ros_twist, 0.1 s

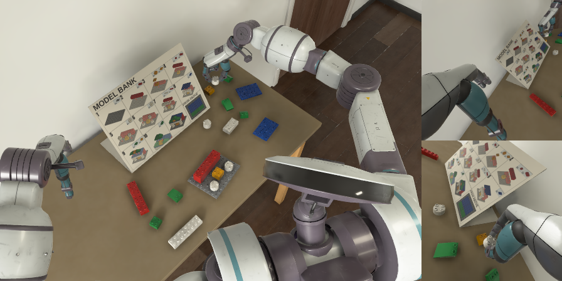R 934 -1 74, 1 0 -100, 26 97 0, 13, tips 21 35 153, 24 81 155, 9 55 78. L 498 552 332, 0 0 -100, -100 0 0, 119, tips 22 14 152, 30 -130 154, 6 -130 154. Base. Camera -93 307 1240, 53 -15 -84, -28 -96 0

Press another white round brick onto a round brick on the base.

right_twist: {linear: {x: -0.209, y: -0.149, z: 0.029}, angular: {x: 0.02, y: -0.02, z: 1.18}}
right_gripper: {position: 0.000}
right_thumb: {thumb_x: 0.000, thumb_y: 0.000, thumb_z: 0.000}
right_index: {index_x: 0.000, index_y: 0.000, index_z: 0.000}
right_middle: {middle_x: 0.000, middle_y: 0.000, middle_z: 0.000}
left_twist: {linear: {x: 0.000, y: 0.000, z: 0.000}, angular: {x: 0.00, y: 0.00, z: 0.00}}
left_gripper: {position: 0.119}
left_thumb: {thumb_x: 0.000, thumb_y: 0.000, thumb_z: 0.000}
left_index: {index_x: 0.000, index_y: 0.000, index_z: 0.000}
left_middle: {middle_x: 0.000, middle_y: 0.000, middle_z: 0.000}
cmd_vel: {linear: {x: 0.000, y: 0.000}, angular: {z: 0.00}}
